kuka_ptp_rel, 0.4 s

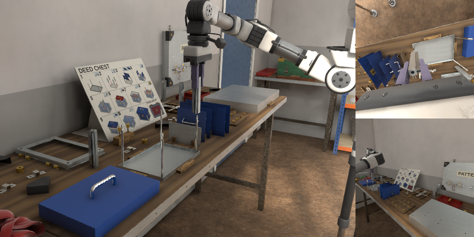R joints 8 112 -83 81 111 -101 85, 690 317 247, -1 -1 -100, 15 99 -1, 25. Torso joints 575. Base. Camera 385 1348 445, 32 -90 -28, -94 -34 2

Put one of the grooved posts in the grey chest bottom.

PTP_REL {A1 -0.21, A2 -0.93, A3 -0.53, A4 -0.03, A5 -0.29, A6 0.06, A7 -0.09}
GRIP(0.2)
